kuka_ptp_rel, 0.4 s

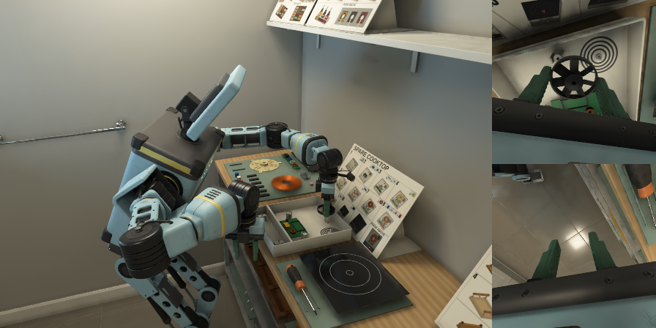R joints 150 72 -112 135 -76 90 -32, 351 -306 152, 0 1 -100, 100 4 0, 44. L joints 119 15 -93 67 94 -89 50, 602 81 93, -1 0 -100, -4 -100 0, 67. Torso joints 410. Base. Camera 521 -1174 855, -16 89 -42, 99 16 -4

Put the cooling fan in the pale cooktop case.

R: PTP_REL {A1 0.06, A2 -0.10, A3 0.05, A4 0.02, A5 0.08, A6 0.02, A7 0.11}
L: PTP_REL {A1 -3.31, A2 -9.04, A3 -0.18, A4 -12.09, A5 -2.08, A6 1.73, A7 -4.58}
L: GRIP(56.2)
